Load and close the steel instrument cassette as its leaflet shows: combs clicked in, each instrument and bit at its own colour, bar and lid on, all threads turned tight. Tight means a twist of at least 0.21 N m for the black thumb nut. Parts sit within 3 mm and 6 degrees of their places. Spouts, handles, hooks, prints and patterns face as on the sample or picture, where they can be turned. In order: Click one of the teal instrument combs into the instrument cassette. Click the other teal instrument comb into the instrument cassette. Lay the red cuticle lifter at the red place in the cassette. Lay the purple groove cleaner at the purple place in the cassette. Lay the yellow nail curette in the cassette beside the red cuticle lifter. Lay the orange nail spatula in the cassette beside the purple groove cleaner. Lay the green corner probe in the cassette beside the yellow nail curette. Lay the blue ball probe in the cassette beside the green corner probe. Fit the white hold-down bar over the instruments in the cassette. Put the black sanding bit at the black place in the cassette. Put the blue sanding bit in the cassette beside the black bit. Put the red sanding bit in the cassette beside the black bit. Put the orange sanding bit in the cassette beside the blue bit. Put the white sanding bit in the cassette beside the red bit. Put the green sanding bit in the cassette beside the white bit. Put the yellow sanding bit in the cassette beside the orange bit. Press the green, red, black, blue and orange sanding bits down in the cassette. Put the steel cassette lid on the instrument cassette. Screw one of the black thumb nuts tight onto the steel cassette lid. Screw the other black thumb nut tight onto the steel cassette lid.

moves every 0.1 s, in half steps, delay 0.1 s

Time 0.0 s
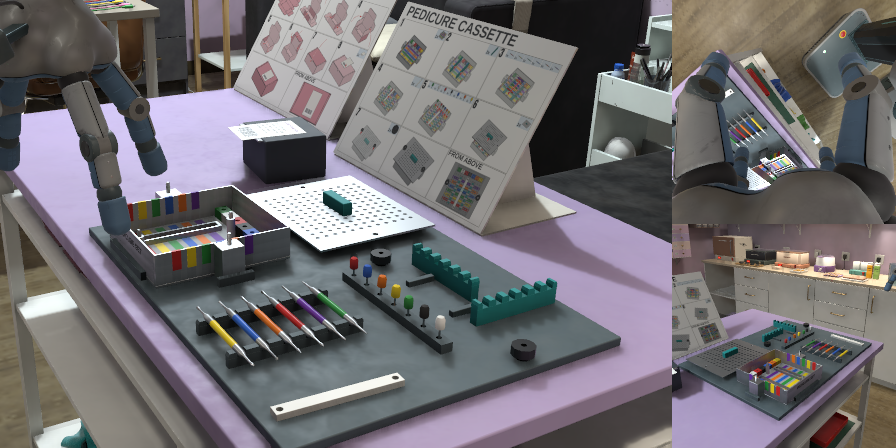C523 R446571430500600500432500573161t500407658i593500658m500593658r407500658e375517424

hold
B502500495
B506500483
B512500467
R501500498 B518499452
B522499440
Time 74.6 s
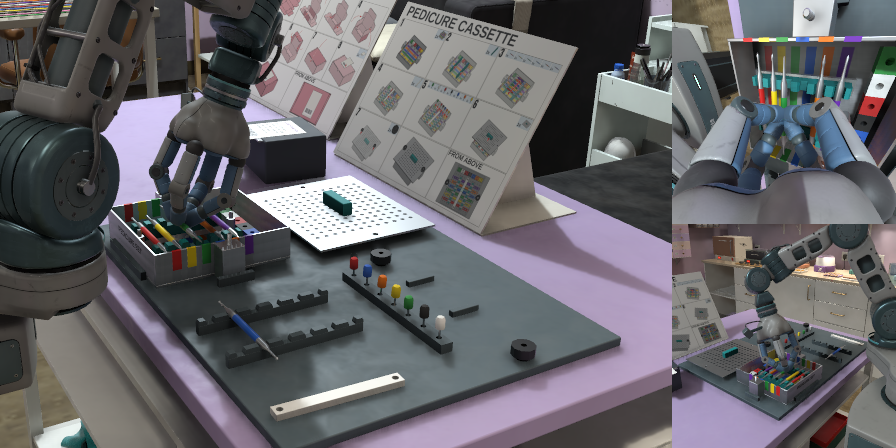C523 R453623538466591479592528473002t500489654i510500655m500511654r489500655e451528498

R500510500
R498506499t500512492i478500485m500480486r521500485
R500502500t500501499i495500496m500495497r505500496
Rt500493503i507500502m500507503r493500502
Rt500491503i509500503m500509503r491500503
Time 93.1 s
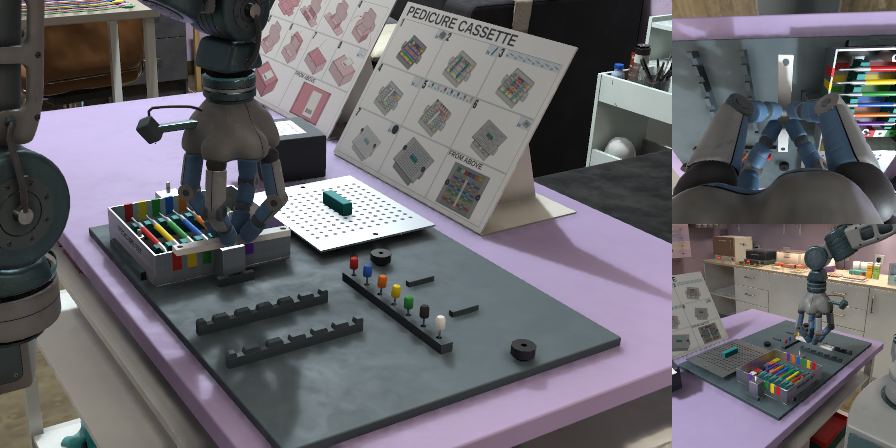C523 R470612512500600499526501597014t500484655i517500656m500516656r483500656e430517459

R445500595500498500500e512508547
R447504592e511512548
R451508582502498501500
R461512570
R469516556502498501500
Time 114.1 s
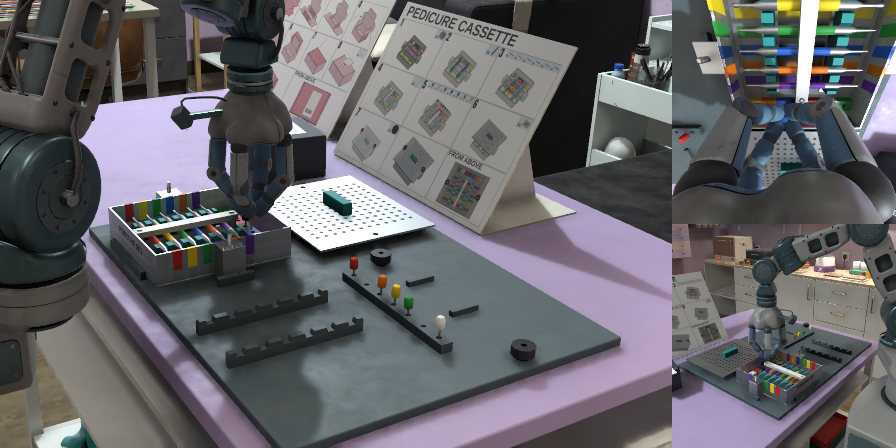C523 R476621545500600500524500597006t500488656i513500657m500512657r489500657e445526488

R500508500t500504498i493499496m500492496r508499496
R500504500t500501500i497500499m500497499r503500499
Rt500499500i501500500m500501500r499500500
R500502500t500497500i503500500m500503500r497500500
hold
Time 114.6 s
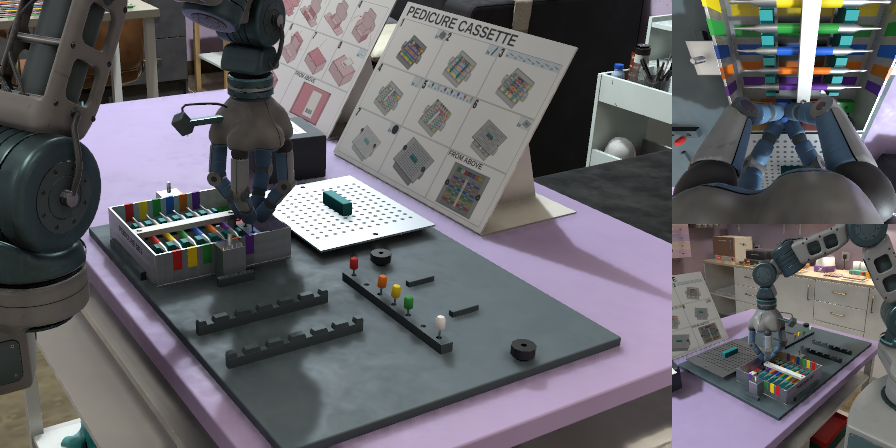C523 R476623545500600500524500597009t500486657i514500657m500514657r487500658e445526488

Rr499500499
Rt500500499i503500501
Rt500501500i504500501
Rm500502500
Ri505500502
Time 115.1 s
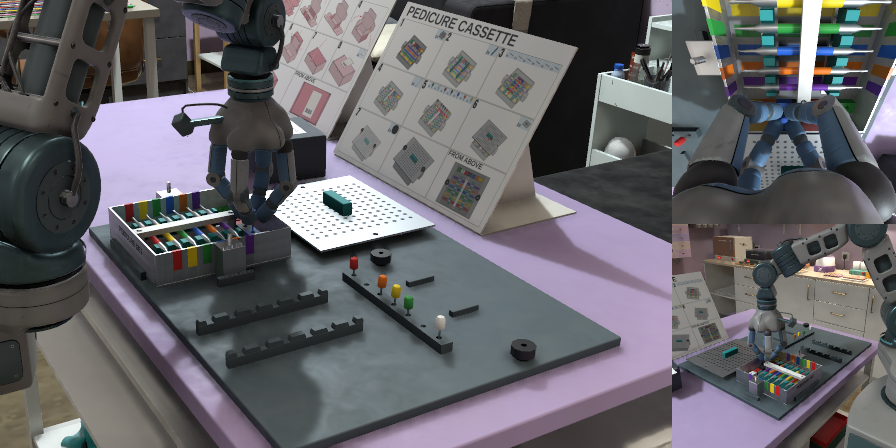C523 R476623545500600500524500597011t500485656i514500655m500515657r485500657e445526488

Ri505500502
Ri506500503
Rt500498500i508500503m500504501r498500501
Ri509500503r497500501
Ri509500503m500505501r497500500
Ri510500503
R499496502i510500504
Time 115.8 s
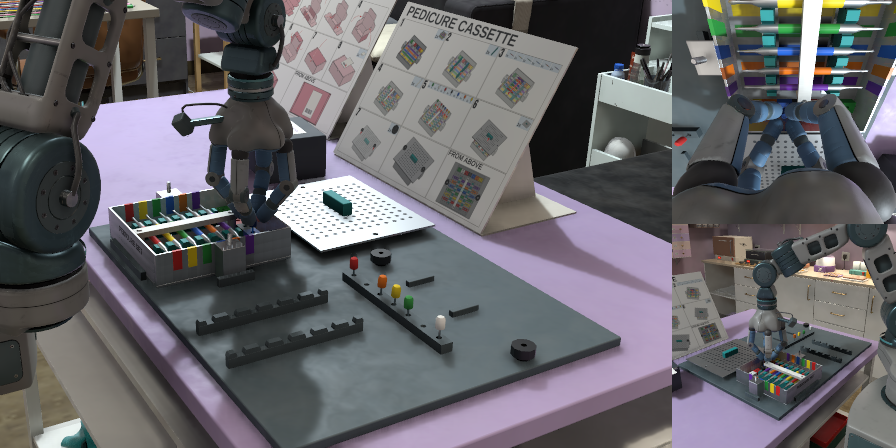C523 R476623545500600500524500597014t500483657i515500655m500516656r485500657e445526488

R499486502i511500504m500505502r497500501
R503476499m500504502r499500501
R509472493i508500503m500502502
R525474482t500498501i498500501m500499501r499500501
R545482464i494500499m500498500r499500500
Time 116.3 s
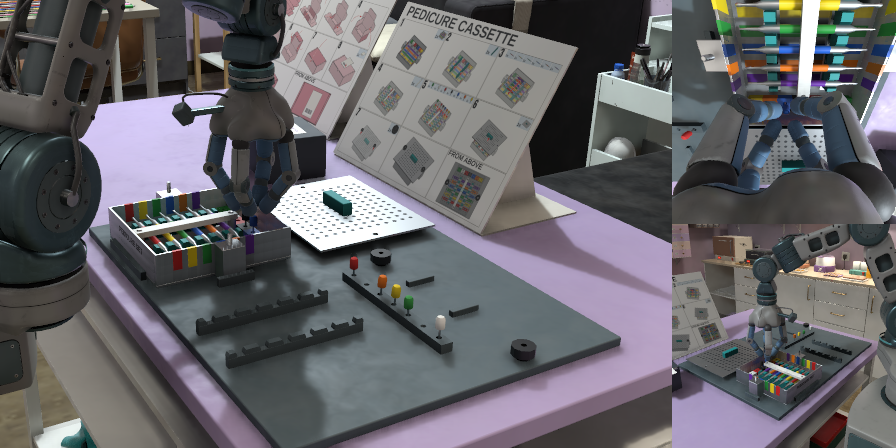C523 R478618544500600500524500597018t500483657i526500659m500520658r482500657e444525486

R566490449
R582496437
R590498432i498500499
R590502432
R582504437
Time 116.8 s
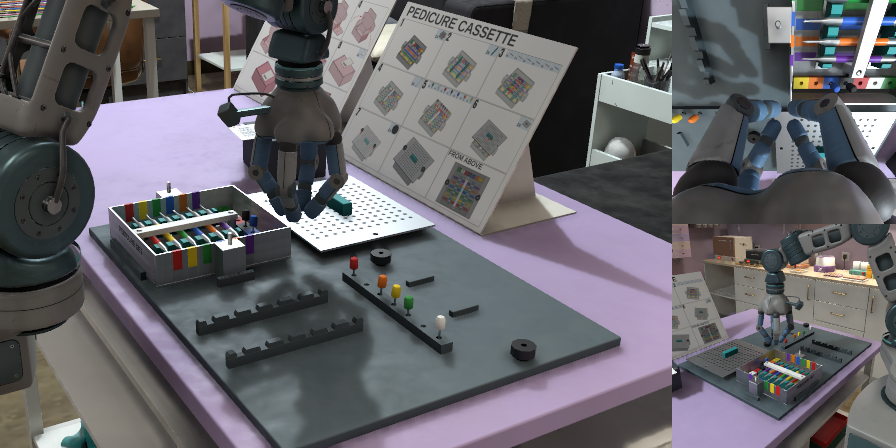C523 R497616529499600500524500597019t500482658i519500658m500519658r482500657e451526480

R569506448e530518485
R552508459
R536510471
R524510484
R514508492
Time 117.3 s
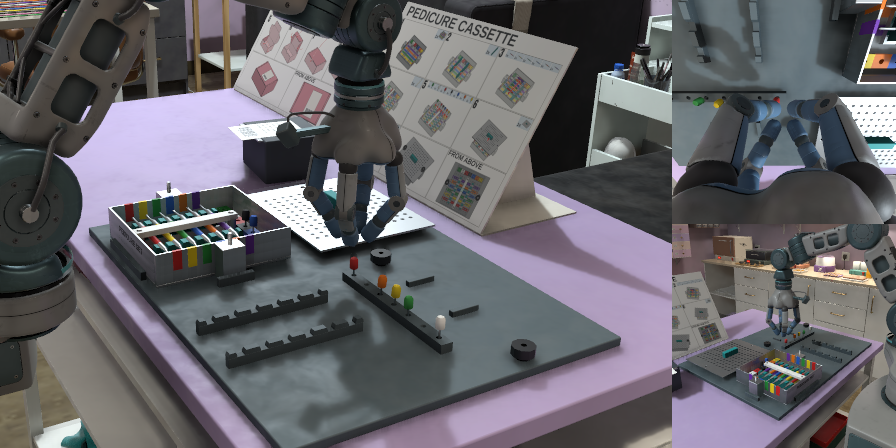C523 R512618518499600500524500597019t500482658i519500658m500519658r481500657e457529477

R506506494
hold
hold
hold
R495504497503500499500
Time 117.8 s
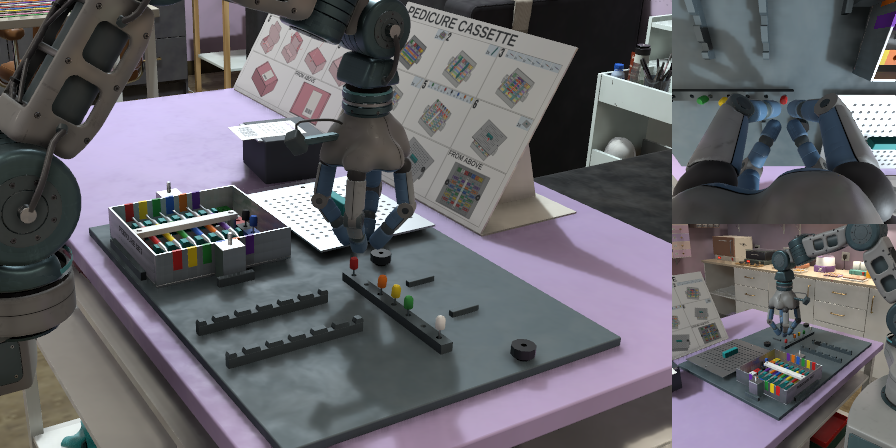C523 R513619517500600500524500597019t500482658i519500658m500519658r481500657e458529477

R491510492507500497500
R487518490511500497500
R486524489511500497500
R490524494508500498500
R497518498
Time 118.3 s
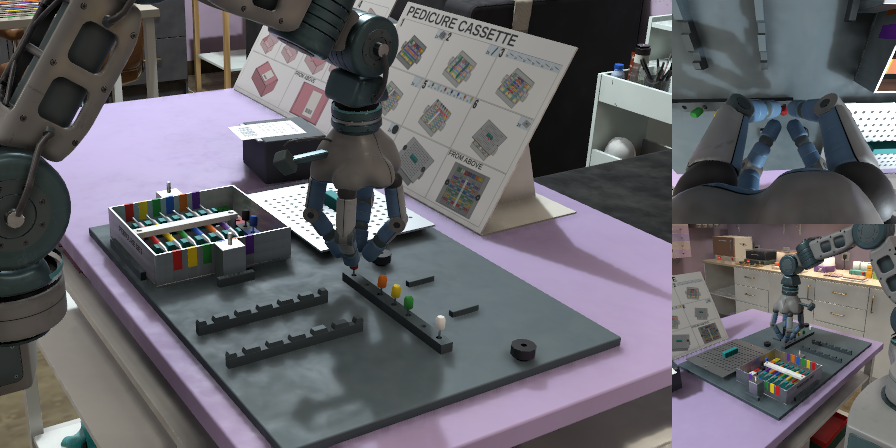C523 R510624515502600508524492597019t500482658i519500658m500519658r481500657e455528473

R501514503
R502510501
hold
hold
Rt500505500i495500500m500494500r505500500
hold
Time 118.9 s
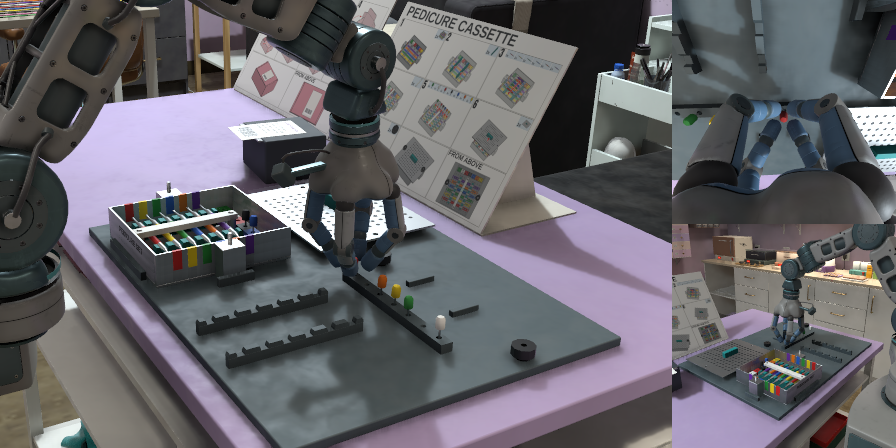C523 R511626515502600508524492597018t500482658i519500658m500519658r482500657e456529473

Rt500505500i495500500m500494500r505500500
Rt500505500i495500500m500494500r505500500
Rt500501500i495500500m500499499r505500500
Rt500503498i496500498m500494497r504500498
Rt500509495i488500493m500485492r512500493
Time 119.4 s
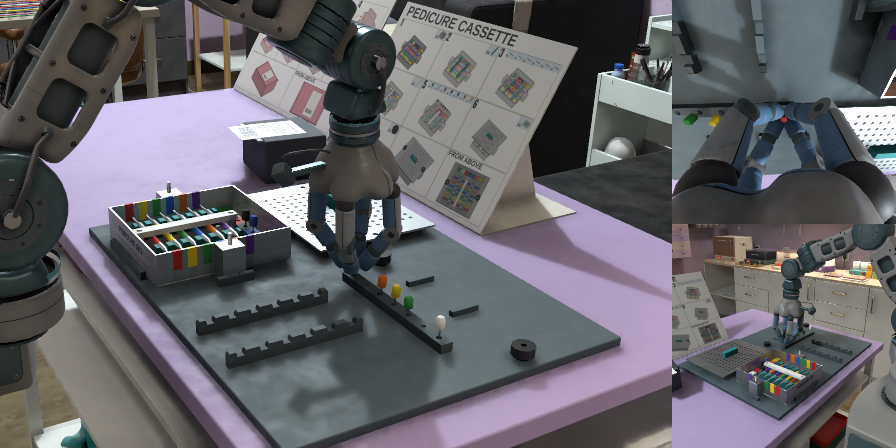C523 R511626515502600508524492597007t500487658i513500658m500513658r487500658e456529473

Rt500514492i480500487m500478487r520500487
Rt500515491i478500486m500476485r523500486
Rr522500486
hold
Rt500514492
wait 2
R498488499
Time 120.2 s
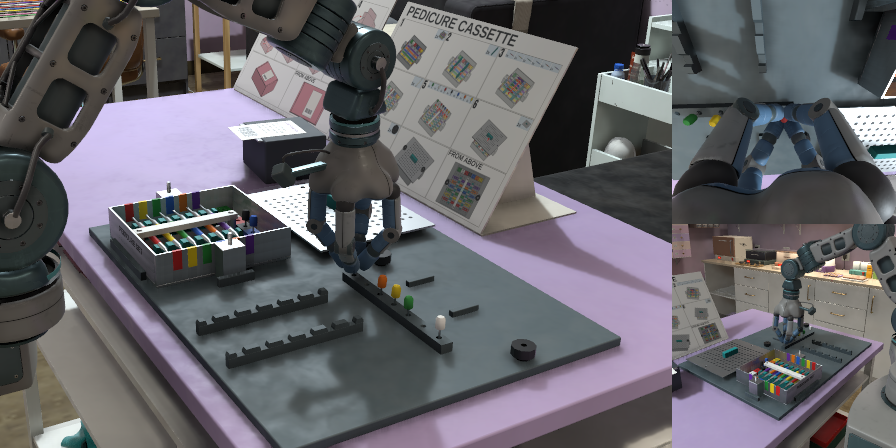C523 R511626515502600508524492597005t500488657i512500657m500512658r488500657e456529473

R497474501
R489452507
R479438520497500501500
R458438543
R439450563496500502500
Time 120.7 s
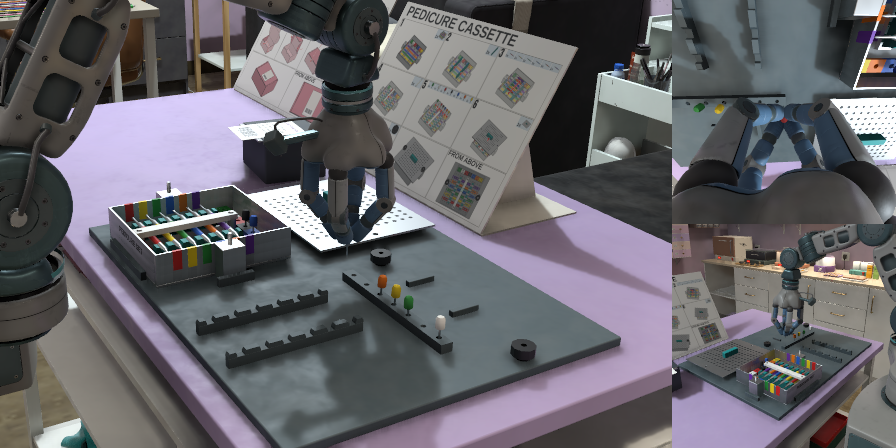C523 R506614519502600507524493597005t500488657i512500657m500512658r488500657e451525473

R424468576496500502500
R421486581495500501500
R420496583495500501500
R419502580
R423508578496500502500e490508543
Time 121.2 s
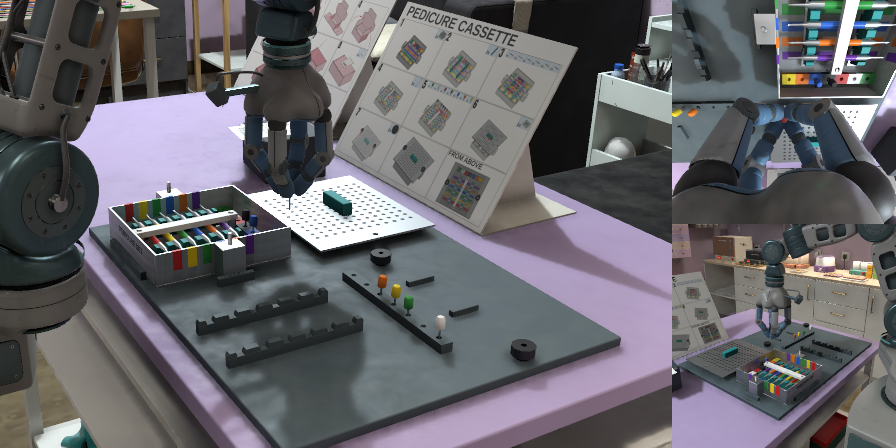C523 R485609540501600503524497597005t500488657i512500657m500512658r488500657e444523482

R429516572e494512545
R443528557497500501500
R458532543
R474530528499500502500
R483524517
